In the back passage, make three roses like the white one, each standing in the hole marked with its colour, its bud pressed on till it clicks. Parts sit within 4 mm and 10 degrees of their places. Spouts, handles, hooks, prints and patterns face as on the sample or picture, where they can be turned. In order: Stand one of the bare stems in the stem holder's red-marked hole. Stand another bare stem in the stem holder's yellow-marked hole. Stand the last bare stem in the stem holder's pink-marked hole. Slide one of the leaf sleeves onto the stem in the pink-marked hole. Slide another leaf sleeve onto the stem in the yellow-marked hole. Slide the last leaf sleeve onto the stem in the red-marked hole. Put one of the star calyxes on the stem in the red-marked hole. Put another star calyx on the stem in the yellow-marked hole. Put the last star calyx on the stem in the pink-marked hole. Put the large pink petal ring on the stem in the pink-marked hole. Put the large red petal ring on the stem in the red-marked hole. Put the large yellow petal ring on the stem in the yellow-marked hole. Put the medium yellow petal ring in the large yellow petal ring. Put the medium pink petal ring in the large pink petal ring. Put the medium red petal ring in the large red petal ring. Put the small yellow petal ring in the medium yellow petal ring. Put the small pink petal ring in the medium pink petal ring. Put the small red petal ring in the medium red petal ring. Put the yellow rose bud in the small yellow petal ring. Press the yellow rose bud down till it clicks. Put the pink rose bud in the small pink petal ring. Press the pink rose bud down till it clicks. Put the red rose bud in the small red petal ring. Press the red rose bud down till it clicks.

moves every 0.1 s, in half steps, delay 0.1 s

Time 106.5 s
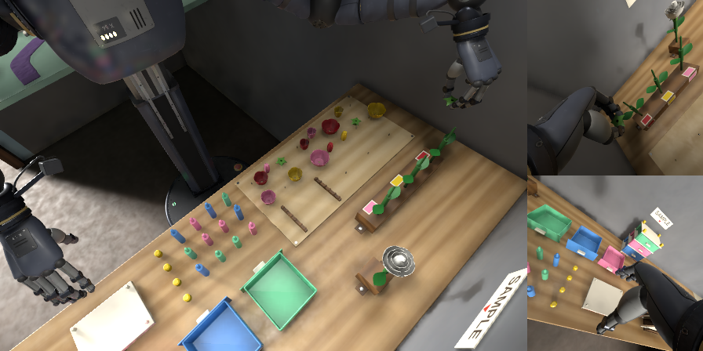C559 R396632285500600500554500416096t515488623i521606624m504606625r487607622l472604602e304567318 L601630373499600500461500592013t514472625i524444625m506444625r490457556l478458551e530602436

L511500486
L507500490
hold
hold
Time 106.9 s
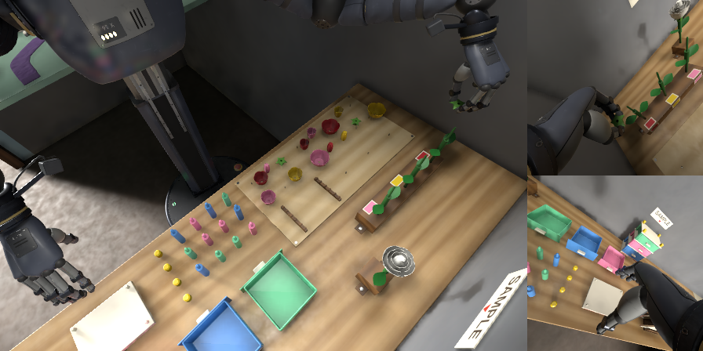C559 R396632285500600500554500416096t515488623i521606624m504606625r487607622l472604602e304567318 L603630371499600500461500592013t514472625i524444625m506444625r490457556l478458551e530600433

L500500500
hold
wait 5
L498500496
L498500490
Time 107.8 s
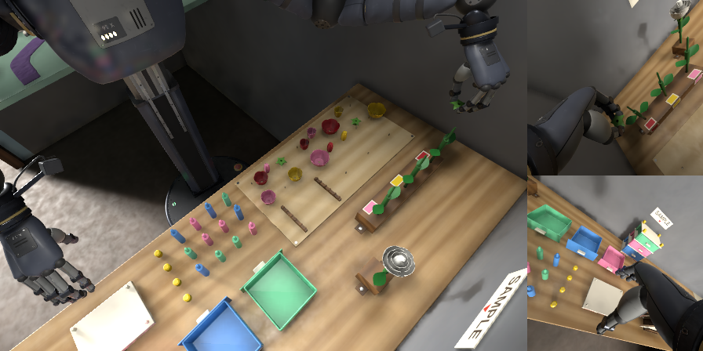C559 R396632285500600500554500416096t515488623i521606624m504606625r487607622l472604602e304567318 L603630371499600500461500592013t514472625i524444625m506444625r490457556l478458551e530600433

L497500479499498503500
L495502469
L494502463499498503500
L495504465500498504500
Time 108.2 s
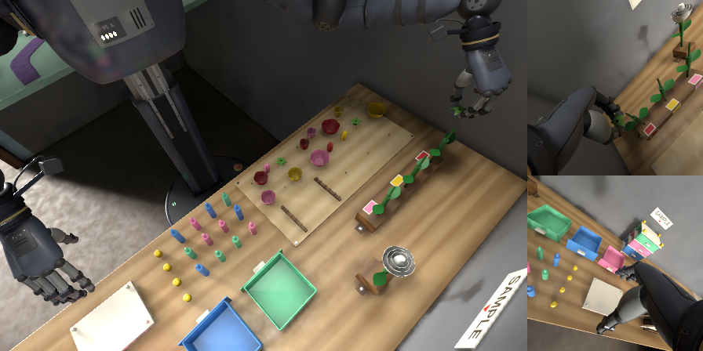C559 R396632285500600500554500416096t515488623i521606624m504606625r487607622l472604602e304567318 L602630365498600499459500591013t514472625i524444625m506444625r490457556l478458551e531600429

L495506474
L496508486
L498510496
L500514500
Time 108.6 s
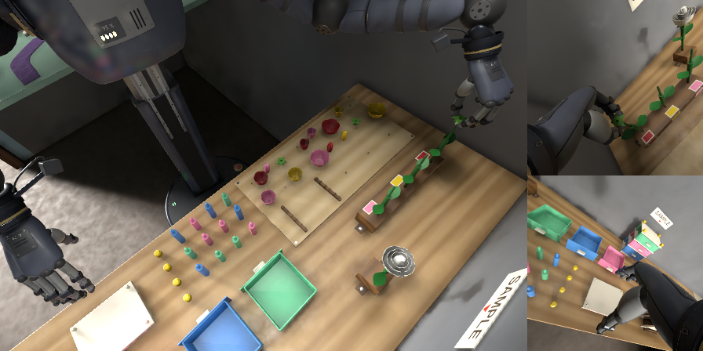C559 R396632285500600500554500416096t515488623i521606624m504606625r487607622l472604602e304567318 L601632361496600499459499591013t514472625i524444625m506444625r490457556l478458551e530600426

L500516500
L500518500
L500522500
L500530500
